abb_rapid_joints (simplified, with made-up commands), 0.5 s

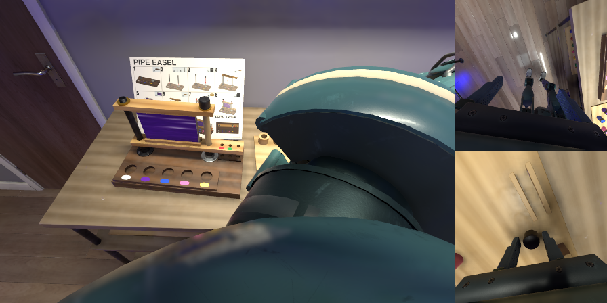R joints 91 117 -134 65 -69 52 104, 32 -725 30, 0 0 -100, 30 -95 0, 45. L joints 105 50 -86 118 -74 99 -110, 376 180 337, 0 0 -100, 0 -100 0, 110. Torso joints 500. Base. Head -56 48. Camera 73 -65 586, 37 -55 -75, -83 -56 0
T_ROB_R: MoveAbsJ [90.6,116.5,-133.9,65.4,-69.0,51.5,104.0], v10, fine, tool0;
T_ROB_R: g_MoveTo 44.8;
T_ROB_L: MoveAbsJ [105.1,49.5,-86.0,118.3,-73.9,98.8,-109.6], v10, fine, tool0;
T_ROB_L: g_MoveTo 110.0;
Set_torso [500.5];
Set_base [0.0,0.0,0.0];
Set_head [-55.9,48.2];

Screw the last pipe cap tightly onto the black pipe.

T_ROB_R: MoveAbsJ [91.8,116.0,-135.8,64.5,-68.4,50.9,103.5], v20, fine, tool0;
T_ROB_R: g_MoveTo 4.8;
Set_base [0.1,0.1,0.0];
